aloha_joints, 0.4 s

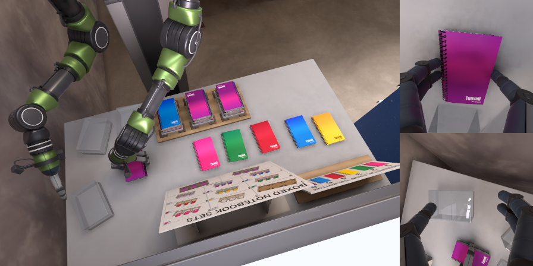R joints 32 -12 112 34 -55 111, 468 -422 160, 30 -29 -91, -91 -37 -19, 102, tips 0 -60 146, 12 59 147, -12 59 146. L joints -46 22 53 36 -50 118, 429 -208 22, 0 0 -100, 0 -100 0, 79, tips 0 48 146, 12 -48 146, -12 -48 147. Torso joints 760. Base. Camera 755 26 881, -40 6 -91, 27 96 -6
[-0.798, 0.386, 0.930, 0.625, -0.879, 2.066, 0.63, 0.000, 0.048, 0.146, 0.012, -0.048, 0.146, -0.012, -0.048, 0.147, 0.566, -0.215, 1.962, 0.586, -0.965, 1.935, 0.81, 0.000, -0.060, 0.146, 0.012, 0.059, 0.147, -0.012, 0.059, 0.146, 0.760, 0.000, 0.000, 0.000]

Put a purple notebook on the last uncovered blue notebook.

[-0.798, 0.356, 1.046, 0.588, -0.950, 2.128, 0.50, 0.000, 0.033, 0.145, 0.012, -0.035, 0.147, -0.012, -0.035, 0.147, 0.566, -0.215, 1.963, 0.586, -0.965, 1.935, 0.81, 0.000, -0.060, 0.145, 0.012, 0.059, 0.147, -0.012, 0.060, 0.146, 0.760, 0.000, 0.000, 0.000]
